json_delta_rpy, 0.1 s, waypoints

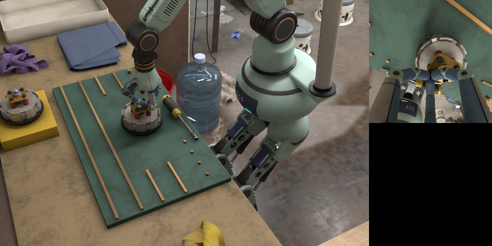R 443 35 104, -1 0 -100, -4 -100 0, 5, tips 0 -10 132, 9 5 132, -9 5 132. Base. Camera 785 989 940, -33 -67 -67, -90 44 0

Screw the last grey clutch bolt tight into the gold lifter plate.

{"arm": {"rotation": {"roll": 0.0, "pitch": -0.3, "yaw": -39.9}, "grip": 0.00, "thumb": {"thumb_x": 0.0, "thumb_y": 7.6, "thumb_z": -4.7}, "index": {"index_x": -10.3, "index_y": -6.0, "index_z": -7.8}, "middle": {"middle_x": 11.0, "middle_y": -5.5, "middle_z": -8.1}}}
